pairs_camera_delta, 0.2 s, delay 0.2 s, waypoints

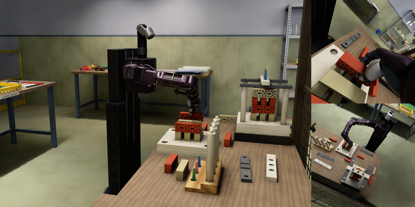R 193 53 1707, 0 98 21, 28 -20 94, 24, tips 13 21 104, 20 58 105, 6 58 105, -8 36 47, -18 35 43. Base. Camera 586, 0 -98 -21

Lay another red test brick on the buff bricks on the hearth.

position x=+0 y=+12 z=+3 rotation rx=-0.1 ry=-0.5 rz=-0.1 grip=-14 thumb thumb_x=+3 thumb_y=+25 thumb_z=-9 index index_x=-2 index_y=-13 index_z=-4 middle middle_x=-1 middle_y=-13 middle_z=-5 ring ring_x=+0 ring_y=-1 ring_z=+0 little little_x=+0 little_y=+0 little_z=+0 | base forward=+0 left=+0 turn_left=+0.0
